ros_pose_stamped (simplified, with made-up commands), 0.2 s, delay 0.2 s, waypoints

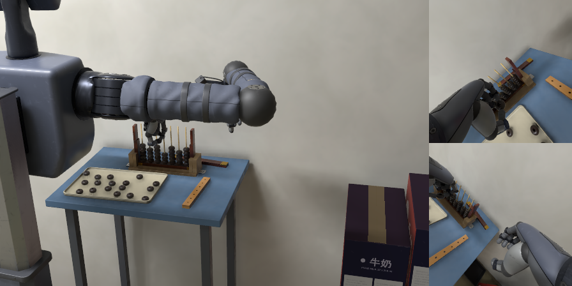R 500 -380 1078, 0 0 -100, 95 30 0, 33, tips 15 23 124, 21 71 126, 4 71 125, -12 72 122, -27 74 109. L 511 -120 980, 0 1 -100, -99 11 0, 9, tips 18 -30 106, 18 -64 107, 6 -44 65, -10 -41 58, -21 -41 53. Camera -1049 -842 1707, 87 29 -39, 31 -95 -2
right_pose: {position: {x: 0.4996, y: -0.3801, z: 1.0780}, orientation: {x: 0.592, y: 0.806, z: -0.002, w: 0.001}}
right_gripper: {position: 0.0331}
right_thumb: {thumb_x: 0.0147, thumb_y: 0.0227, thumb_z: 0.1242}
right_index: {index_x: 0.0210, index_y: 0.0710, index_z: 0.1256}
right_middle: {middle_x: 0.0041, middle_y: 0.0707, middle_z: 0.1248}
right_ring: {ring_x: -0.0124, ring_y: 0.0720, ring_z: 0.1217}
right_little: {little_x: -0.0273, little_y: 0.0740, little_z: 0.1090}
left_pose: {position: {x: 0.5110, y: -0.1198, z: 0.9804}, orientation: {x: -0.666, y: 0.746, z: 0.003, w: 0.000}}
left_gripper: {position: 0.0094}
left_thumb: {thumb_x: 0.0177, thumb_y: -0.0298, thumb_z: 0.1062}
left_index: {index_x: 0.0182, index_y: -0.0642, index_z: 0.1075}
left_middle: {middle_x: 0.0063, middle_y: -0.0443, middle_z: 0.0652}
left_ring: {ring_x: -0.0101, ring_y: -0.0415, ring_z: 0.0581}
left_little: {little_x: -0.0214, little_y: -0.0405, little_z: 0.0530}

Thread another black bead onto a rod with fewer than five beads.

right_pose: {position: {x: 0.4994, y: -0.3796, z: 1.0782}, orientation: {x: 0.592, y: 0.806, z: -0.003, w: 0.000}}
right_gripper: {position: 0.0333}
right_thumb: {thumb_x: 0.0146, thumb_y: 0.0224, thumb_z: 0.1242}
right_index: {index_x: 0.0210, index_y: 0.0712, index_z: 0.1256}
right_middle: {middle_x: 0.0041, middle_y: 0.0709, middle_z: 0.1249}
right_ring: {ring_x: -0.0124, ring_y: 0.0730, ring_z: 0.1218}
right_little: {little_x: -0.0272, little_y: 0.0739, little_z: 0.1090}
left_pose: {position: {x: 0.5955, y: -0.1594, z: 1.0304}, orientation: {x: -0.666, y: 0.746, z: -0.001, w: -0.003}}
left_gripper: {position: 0.0000}
left_thumb: {thumb_x: 0.0177, thumb_y: -0.0326, thumb_z: 0.1051}
left_index: {index_x: 0.0182, index_y: -0.0592, index_z: 0.1055}
left_middle: {middle_x: 0.0063, middle_y: -0.0443, middle_z: 0.0642}
left_ring: {ring_x: -0.0102, ring_y: -0.0426, ring_z: 0.0570}
left_little: {little_x: -0.0214, little_y: -0.0415, little_z: 0.0520}
